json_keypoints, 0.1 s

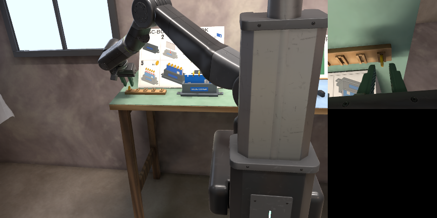R 605 561 52, 50 -1 -87, 1 100 -1, 24. Base. Camera -708 87 551, 88 21 -42, 20 -98 -7
{"arm": {"points": [545.1, 562.1, 155.9, 604.5, 538.9, 51.9, 604.9, 582.7, 51.6]}, "base": [0.0, 0.0, 0.000]}

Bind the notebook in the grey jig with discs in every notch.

{"arm": {"points": [544.7, 561.4, 144.4, 604.5, 538.7, 40.5, 604.8, 582.5, 40.3]}, "base": [0.0, -0.1, 0.000]}
